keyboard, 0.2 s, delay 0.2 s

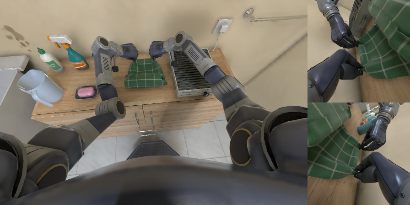R 4 543 584, -11 88 46, -99 -12 -1, 0, tips 14 40 125, 21 54 127, 4 44 124, -12 47 122, -28 49 109. L -128 543 569, 0 88 48, -97 12 -22, 0, tips 13 -40 126, 21 -53 126, 3 -47 126, -13 -47 122, -28 -49 109. Base. Head -5 64. Camera 1395, 0 90 43, 100 0 0

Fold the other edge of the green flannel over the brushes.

R> d4 r26 s28 L> d1 r24 s29 thumb 0 -3 -1 index 0 2 -1 middle 1 1 -1
